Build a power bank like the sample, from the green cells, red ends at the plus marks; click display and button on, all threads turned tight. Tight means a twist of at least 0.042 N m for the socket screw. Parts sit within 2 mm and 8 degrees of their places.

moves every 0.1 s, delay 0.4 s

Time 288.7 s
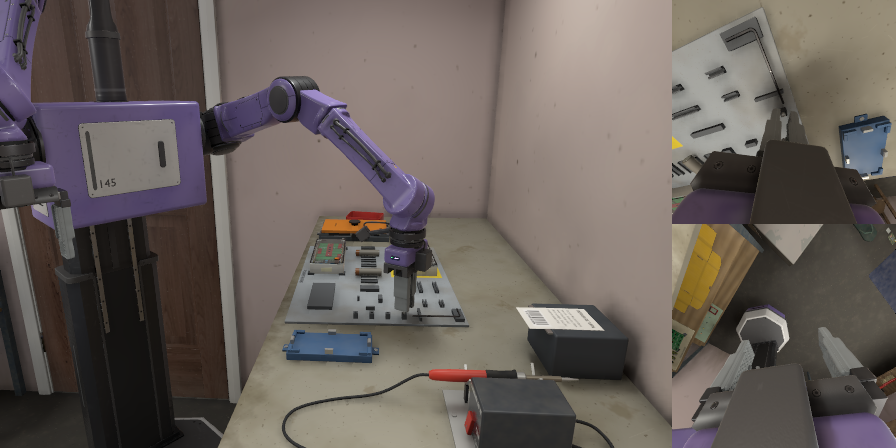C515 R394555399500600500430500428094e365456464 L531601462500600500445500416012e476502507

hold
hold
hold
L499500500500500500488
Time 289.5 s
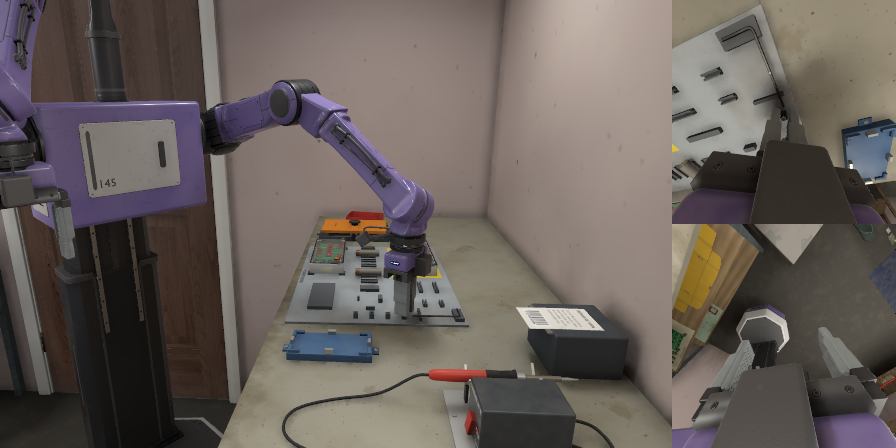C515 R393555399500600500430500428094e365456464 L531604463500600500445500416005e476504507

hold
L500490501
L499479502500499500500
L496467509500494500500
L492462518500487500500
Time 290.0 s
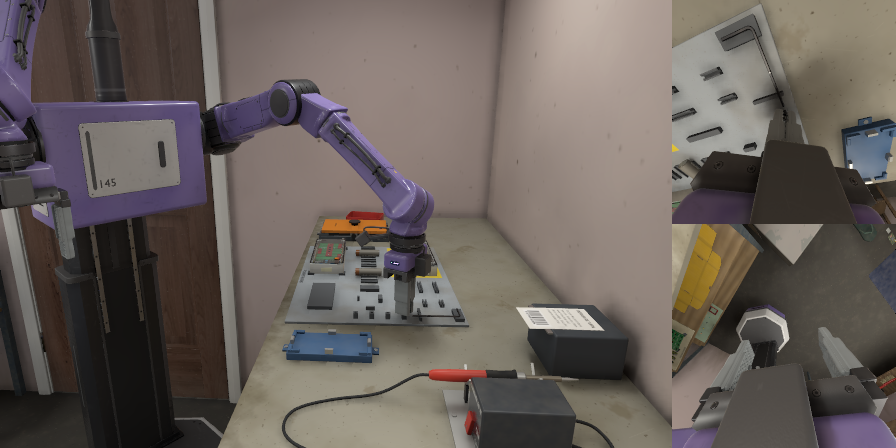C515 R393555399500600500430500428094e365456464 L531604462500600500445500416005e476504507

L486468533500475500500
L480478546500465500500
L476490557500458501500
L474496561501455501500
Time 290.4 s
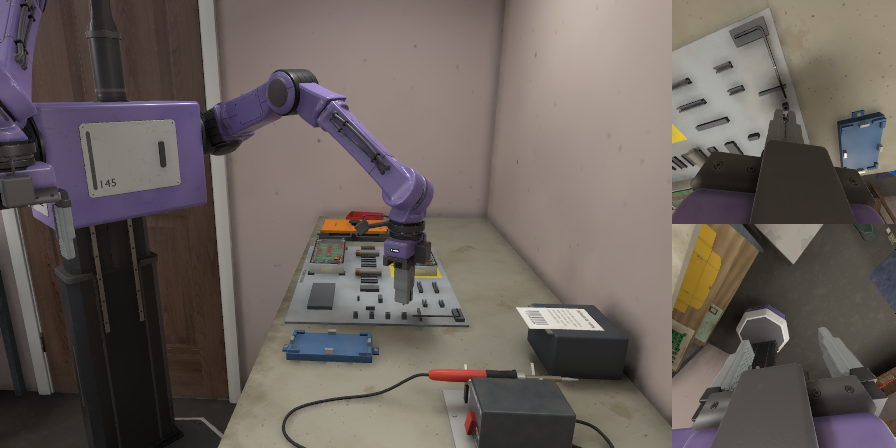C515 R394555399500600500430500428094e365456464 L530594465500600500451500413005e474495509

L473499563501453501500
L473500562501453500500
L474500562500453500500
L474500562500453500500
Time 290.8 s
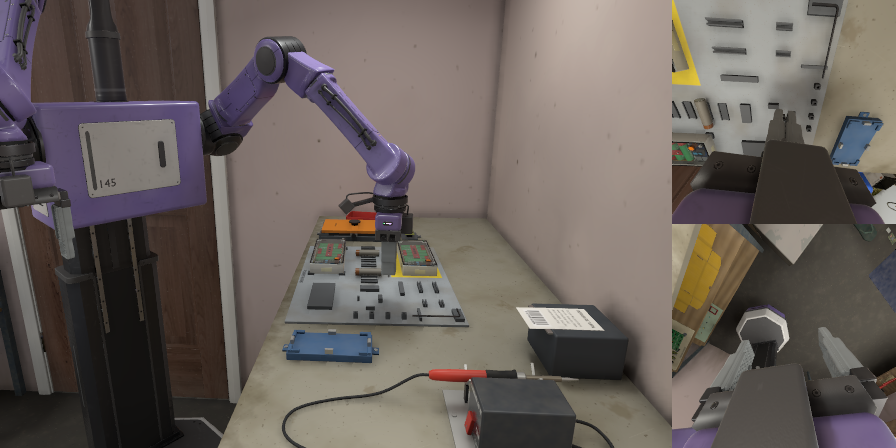C515 R393555399500600500430500428094e365456464 L522589483500600500496500400005e467479515

L474500563500453501500
L474500563501453501500
L474500562501454501500
L474500561501454500500
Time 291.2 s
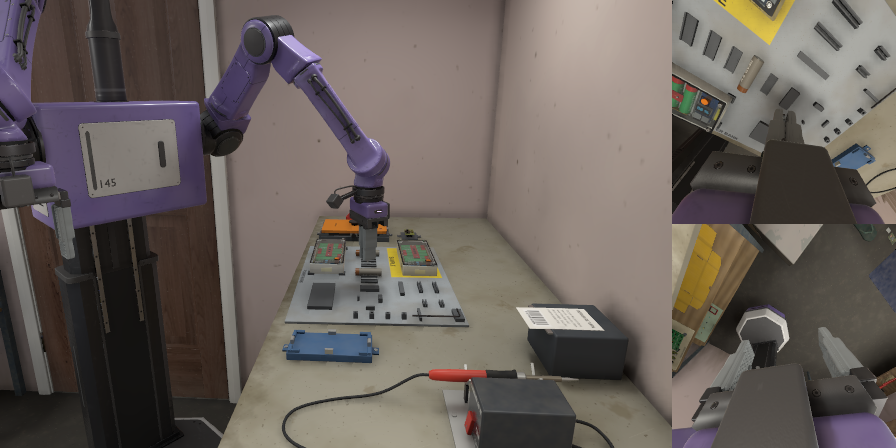C515 R393555399500600500430500428094e365456464 L513589505500600499551499414005e460470520

L474500561501454500500
L473500562501454500500
L474500562501454500500
L474500562501454500500
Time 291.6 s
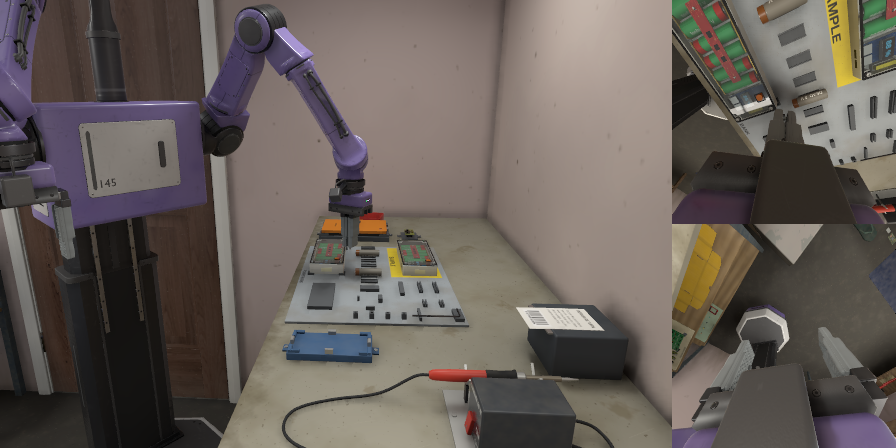C515 R394555399500600500430500428094e365456464 L504589527500600500590500456005e457464526

L475500560501455500500
L476501556500457500500
L480506547500464500500
L485513537501473500500
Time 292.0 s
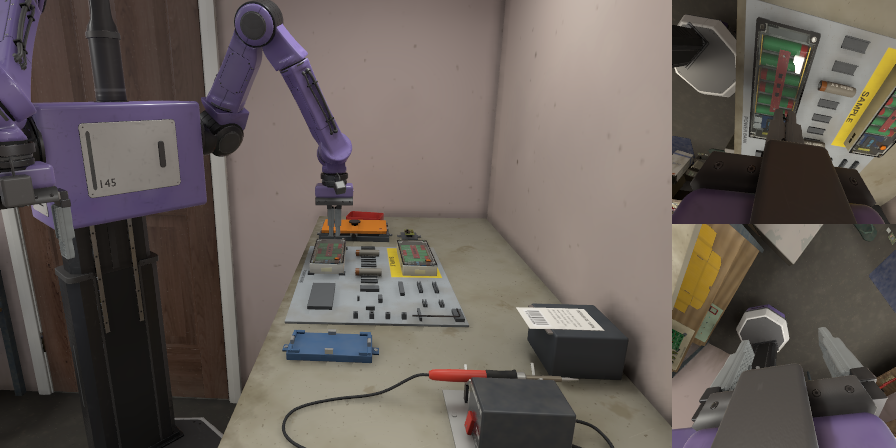C515 R393555399500600500430500428094e365456464 L494589549500600500599500512005e456461533

L491518524501484501500
L496519512501492501500
L499514504
L500509501
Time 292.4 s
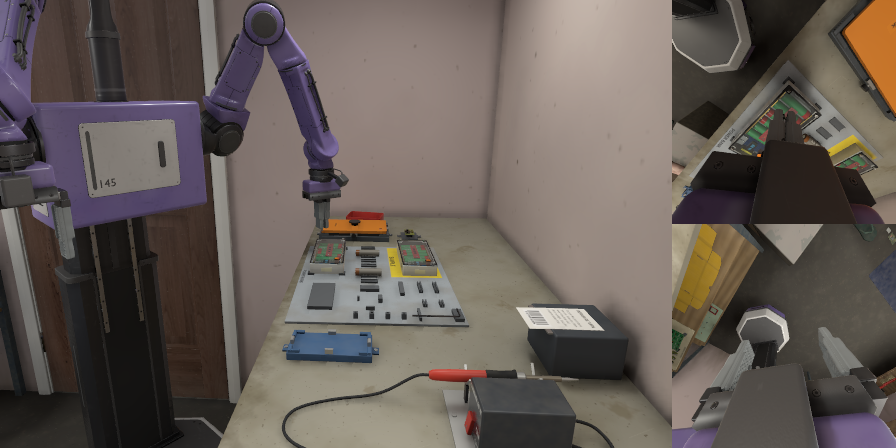C515 R393555399500600500430500428094e365456464 L486591567500600499583500555005e459461542

L500504500
hold
hold
hold
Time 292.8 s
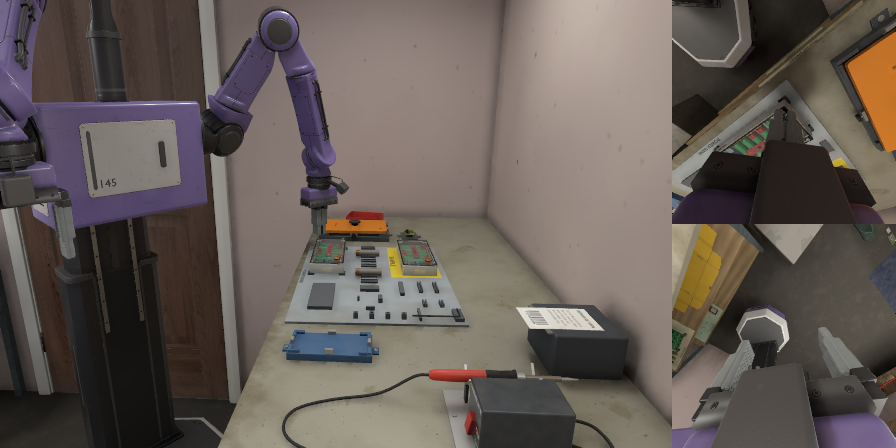C515 R394555399500600500430500428094e365456464 L485596570499600500579501561005e464463547

L500502499
L500503499
L500505500
L500505500
L500504500
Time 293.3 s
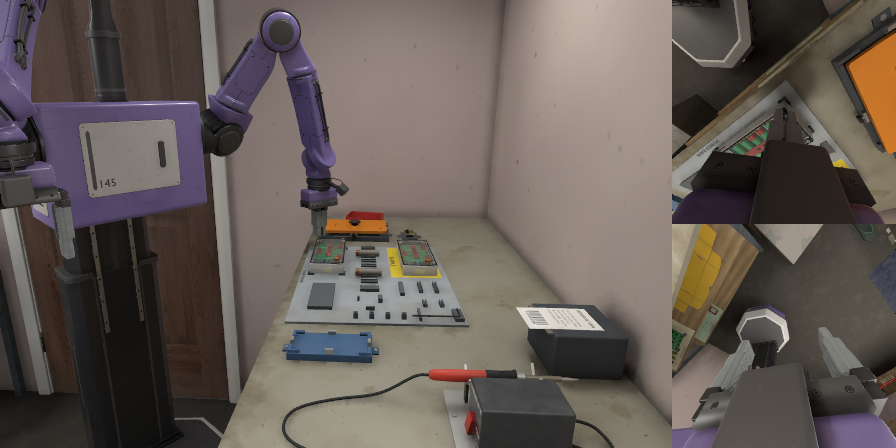C515 R394555399500600500430500428094e365456464 L486597570499600500579501561005e465464548

L500503500
hold
hold
hold
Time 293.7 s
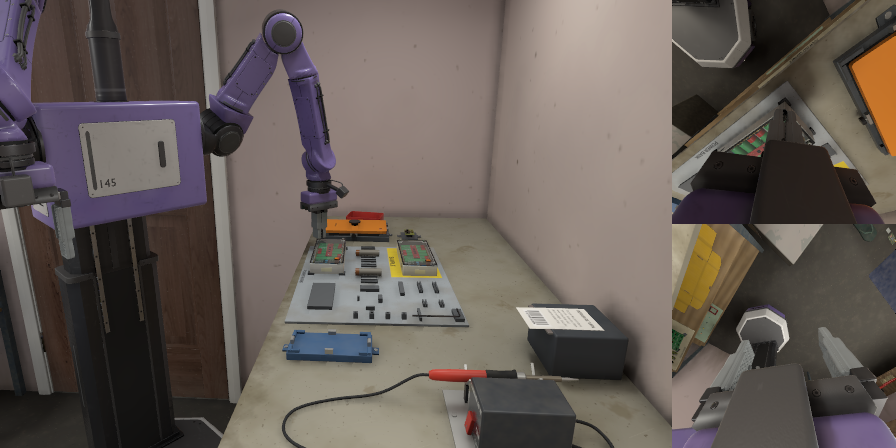C515 R394555399500600500430500428094e365456464 L486599570499600500579501561005e466465549

hold
L500501500500522500500
L500501500500544500500
L500501500500560500500
L500501500499563500500
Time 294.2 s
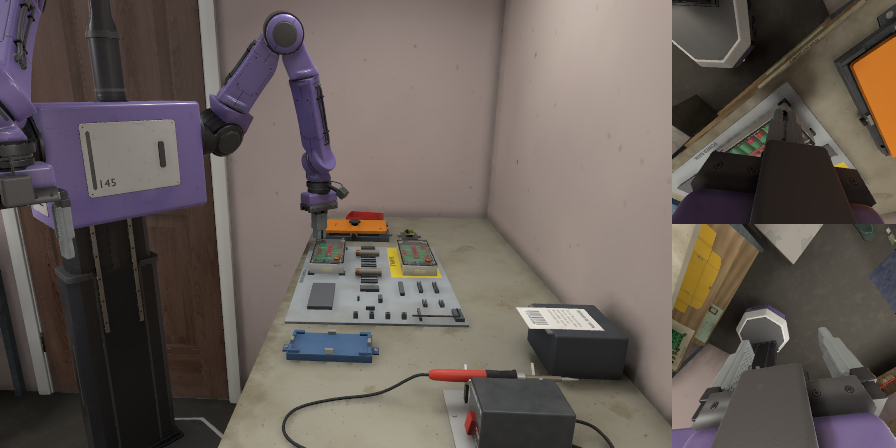C515 R393555399500600500430500428094e365456464 L485599570499600500579501561005e467465549

L500501500499564500500
L500501500499564500500
L500501500500564500500
L500501500500564500500
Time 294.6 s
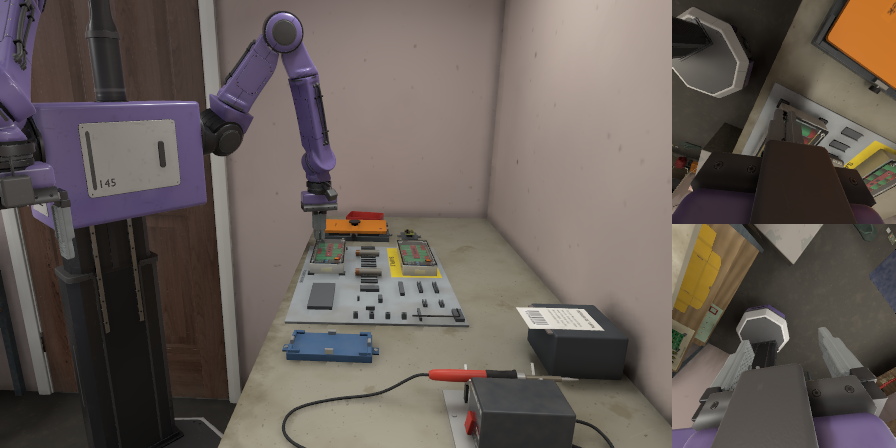C515 R393555399500600500430500428094e365456464 L485599570500600500600500504005e466464554

L500501500500564500500
L500501500500565500500
L500501500500565500500
L501501500500565500500
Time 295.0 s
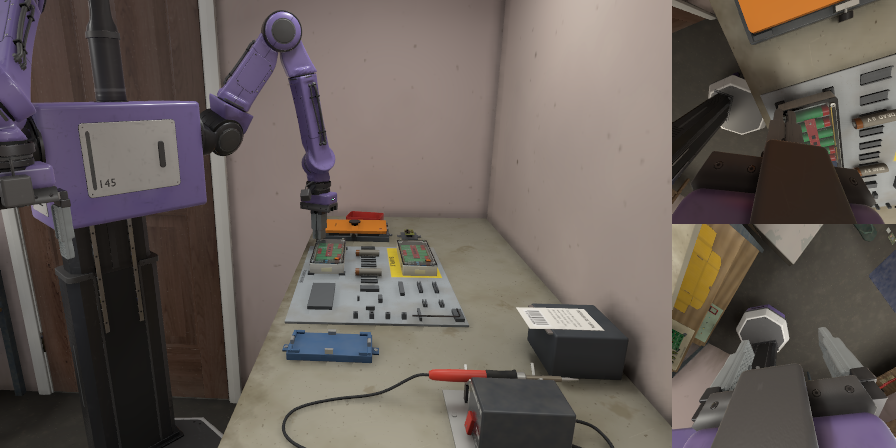C515 R393555399500600500430500428094e365456464 L485599570500600501574500433005e464463560

L501501500500564501500
L501501500500564501500
L501501500500564500500
L501501500499564500500e497501514
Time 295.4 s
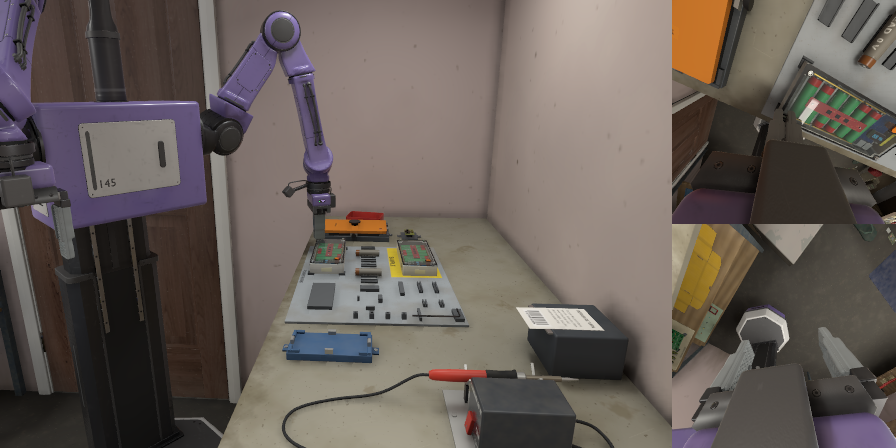C515 R393555399500600500430500428094e365456464 L485599570500600501504501400005e463463565

L501501500499564500500e499501508
L501501500500565500500e500501503
L501501500500565500500e500500500
L501501500500564500500e501500500
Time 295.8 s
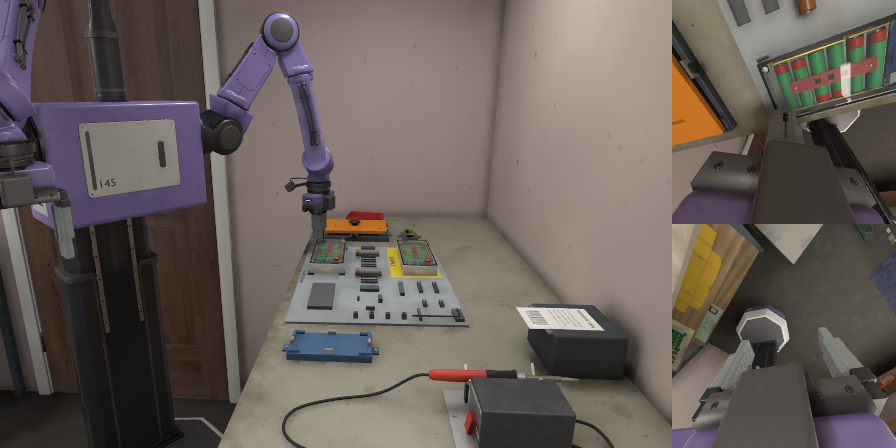C515 R393555399500600500430500428094e365456464 L485599570500600500432500427005e462463570

L501501500500564500500e501500499
L501501500500564500500e501500500
L500501500500564500500e501500500
L500501500500564500500e501500500
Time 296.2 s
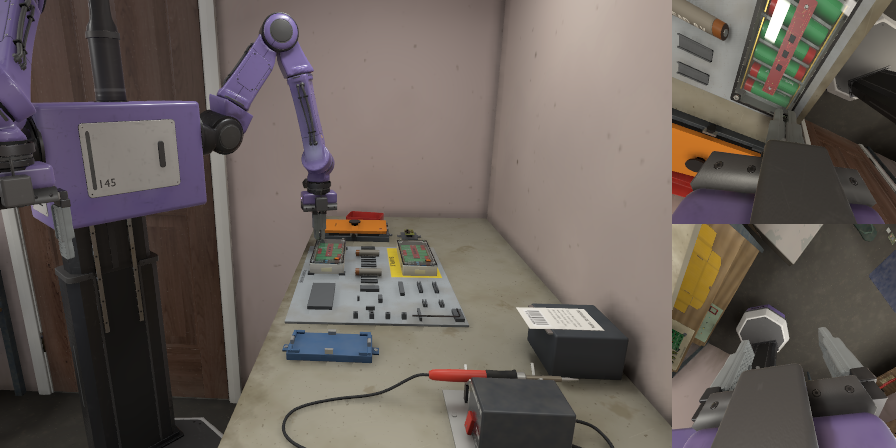C515 R393555399500600500430500428094e365456464 L486599570500600500400500497005e461464571

L500501500500564500500e501500499
L500501500500564500500e501500500
L500501500500564500500e501501500
L500501500500560500500e501501500
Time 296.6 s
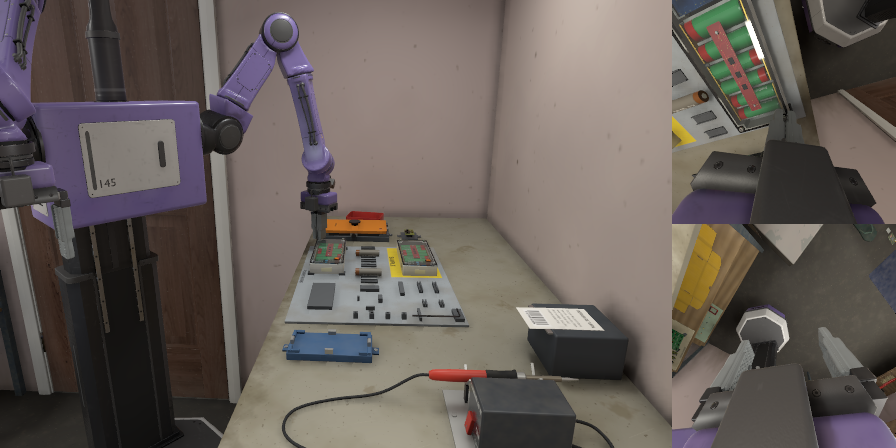C515 R393555399500600500430500428094e365455464 L486599570500600500427500569005e462464571

L500501500500542501500
L500501500500521501510
L500501500500507500507
L501501500500497500500
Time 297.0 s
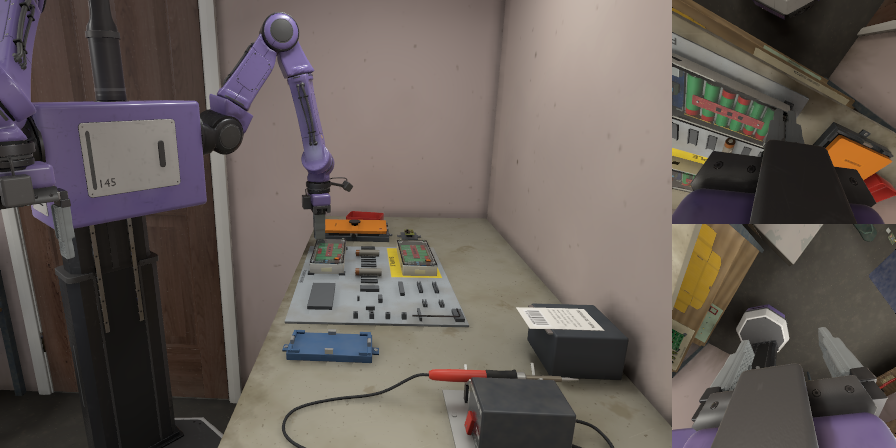C515 R393555399500600500430500428094e365455464 L486599570500600500497500600005e462464571

L500499500500477500500
L500499500500455500500
L500499500500440500500
L500500500500435500500
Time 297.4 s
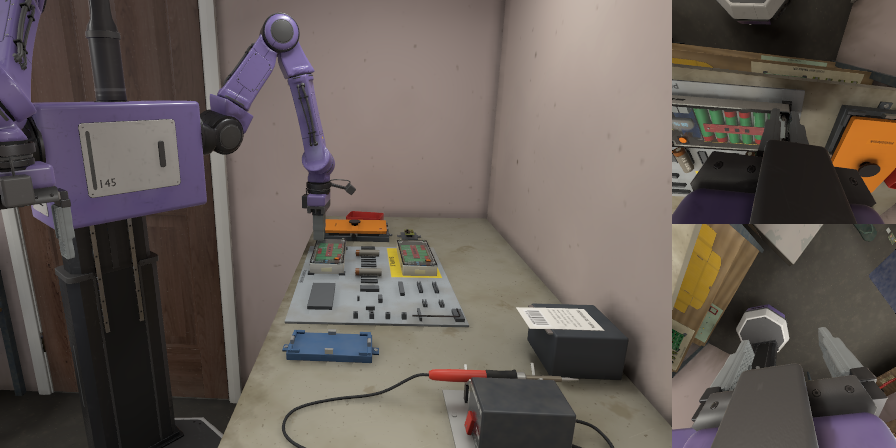C515 R394555399500600500430500428094e365455464 L486599570500600500515500599012e462464572

L500500500500434500500
L500500500500434500500
L500500500500434500500
L500500500501434500500
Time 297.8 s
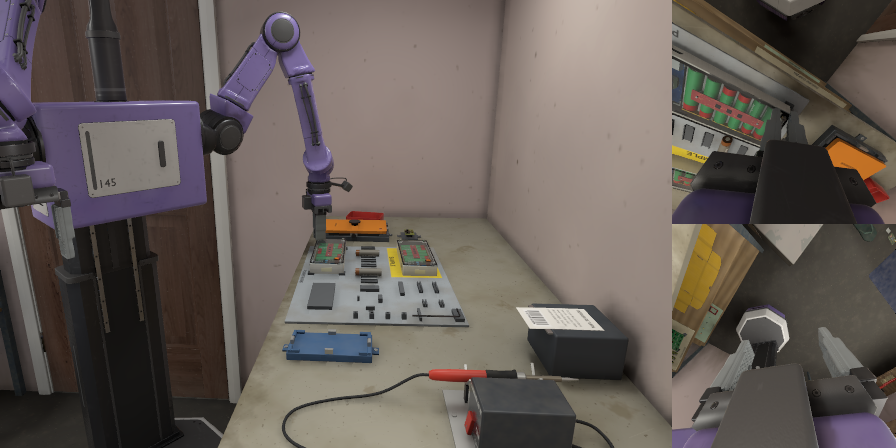C515 R393555399500600500430500428094e365455464 L486599570500600500453500588012e463463568

L500500500501434500500e505501481
L500500500500434500500
L500500500500434499500
L500500500500434500500e504502481
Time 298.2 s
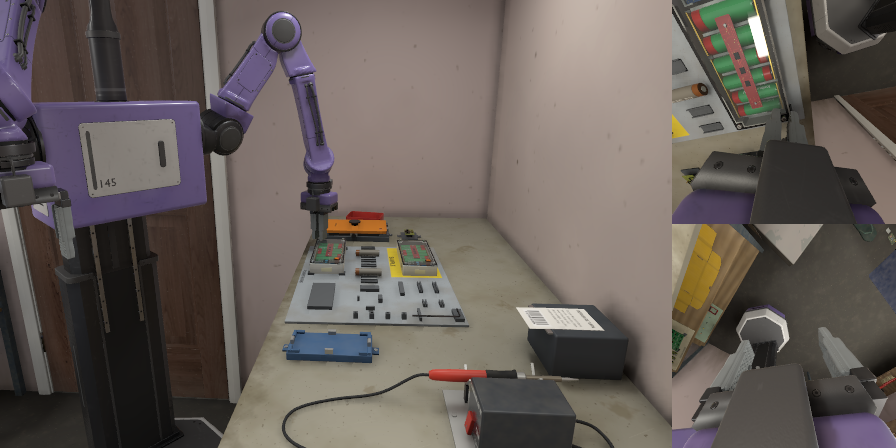C515 R394555399500600500430500428094e365455464 L486599570500600500403500526012e464463563

L500500500500434500500
L500500500500434500500
L500500500500434500500
L500499500500434500500e505505475
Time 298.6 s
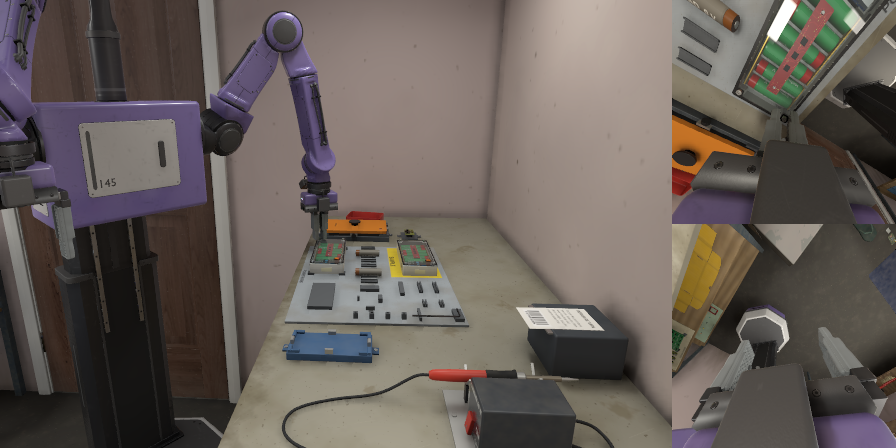C515 R394555399500600500430500428094e365455464 L486599570500600500416500446012e465464557

L500499500500434500500
L500500500500434500500
L500500499500434500500e504508475
L500500500500434500500
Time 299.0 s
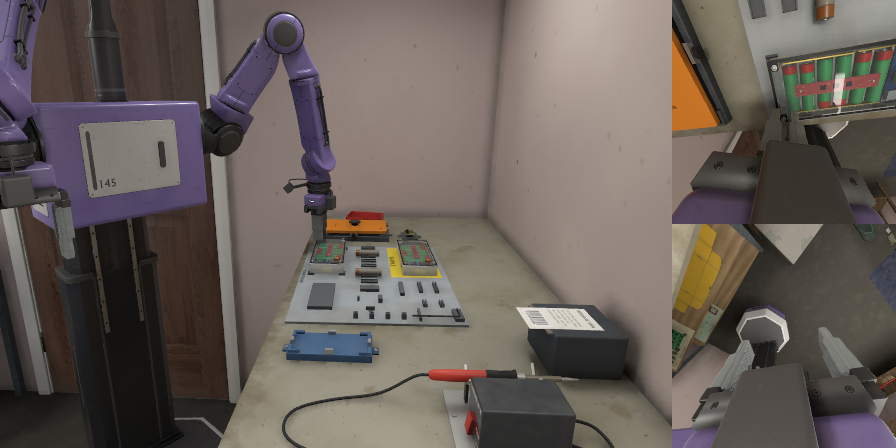C515 R394555399500600500430500428094e365456464 L486599570500600500482500402012e467465549

L500500500500434499500
L500500500500434499500
L500500500500434500500
L500500500500434500500
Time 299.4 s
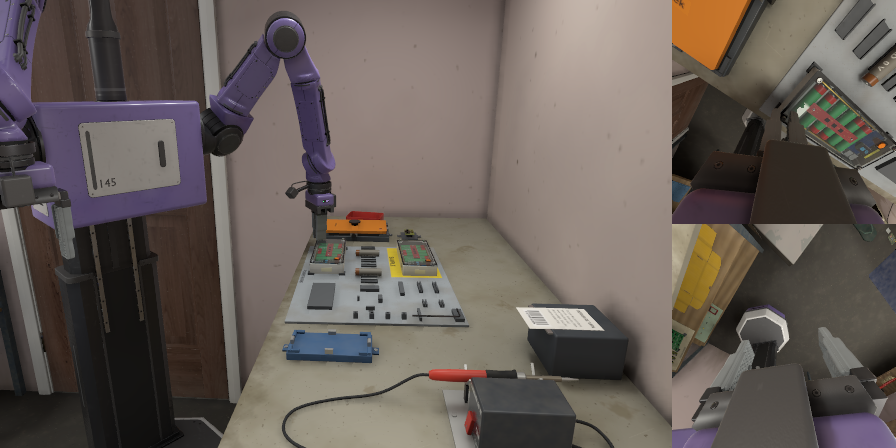C515 R394555399500600500430500428094e365455464 L486599570499600500559501419012e469468539

L500500500500434500500
L500500500500438500500e501506488
L500500500500456500500
hold
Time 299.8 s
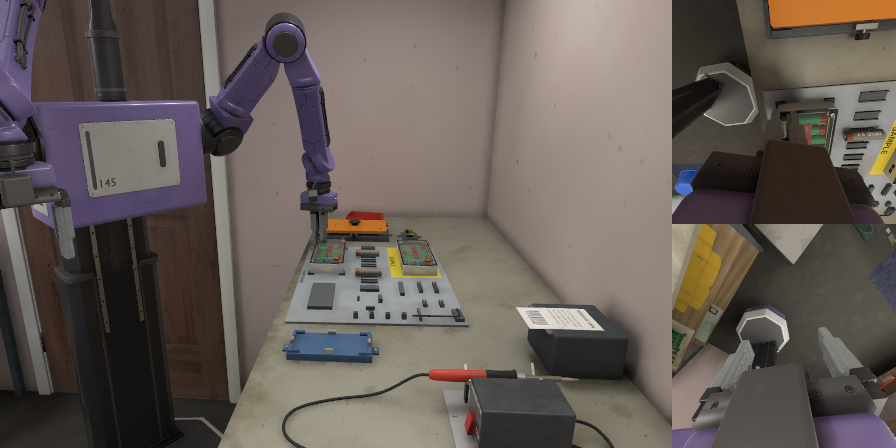C515 R393555399500600500430500428094e365455464 L486599570500600500599500488012e469470534

hold
hold
hold
L500499500500500500488
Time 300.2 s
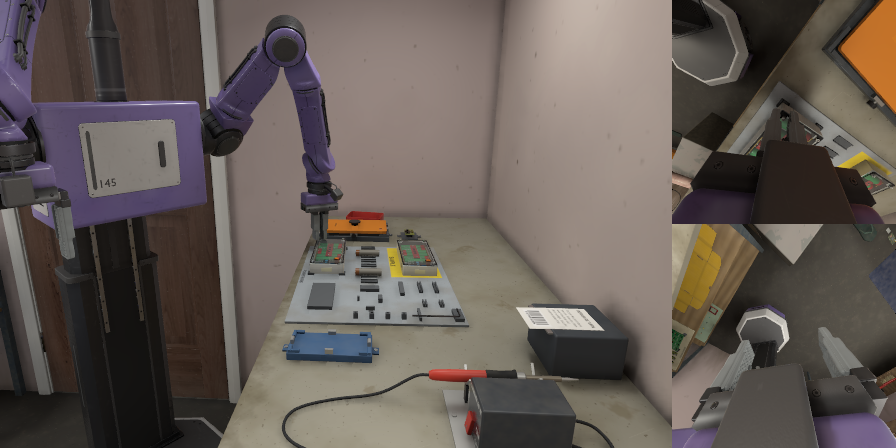C515 R394555399500600500430500428094e365456464 L486599570500600500589500545012e470472531

hold
hold
hold
L500499500500513500500
L500499500500535500500e500497505
